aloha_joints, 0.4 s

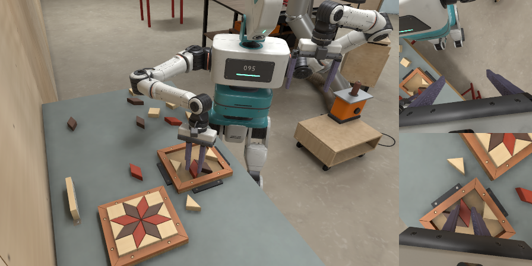R joints 87 39 -82 98 -101 93 71, 520 -188 903, 17 -4 -98, -23 -97 0, 35. L joints 157 43 -114 106 -39 102 -122, 316 198 1172, 0 0 -100, 0 100 0, 128. Torso joints 309. Base. Camera 1266 -131 1657, -79 -5 -62, -9 99 4
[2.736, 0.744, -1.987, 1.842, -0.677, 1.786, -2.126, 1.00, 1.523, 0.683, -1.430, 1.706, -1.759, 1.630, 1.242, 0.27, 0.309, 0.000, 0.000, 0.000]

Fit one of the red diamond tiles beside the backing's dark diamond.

[2.737, 0.745, -1.986, 1.843, -0.677, 1.787, -2.126, 1.00, 1.521, 0.682, -1.433, 1.711, -1.767, 1.628, 1.248, 0.39, 0.309, 0.000, 0.000, 0.000]
